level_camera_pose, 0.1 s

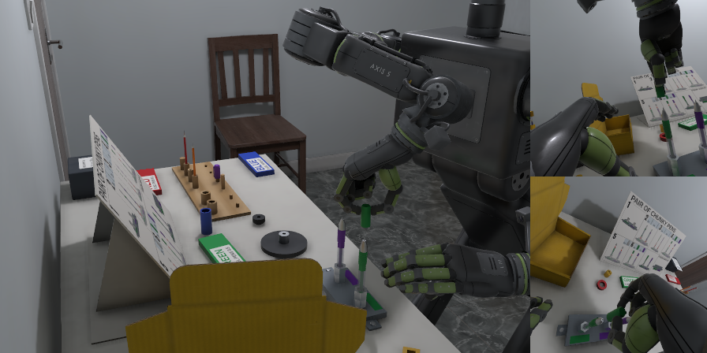R 160 413 786, 0 100 0, -99 0 17, 4, tips 18 33 106, 18 59 108, 6 45 64, -10 42 57, -22 42 52. L 220 479 695, -72 61 32, 69 66 30, 96, tips 15 12 123, 21 -106 124, 4 -106 125, -13 -107 122, -28 -104 102. Base. Camera 600, 0 40 92, 100 1 0
R540603447500600500401500517004t500500500i500500500m500500500r500500500l500500500 L555620424428561532569566530096t500500500i500500500m500500500r500500500l500500500 B500500500

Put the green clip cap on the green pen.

R540607446500600500402500518000t500502499i501495498
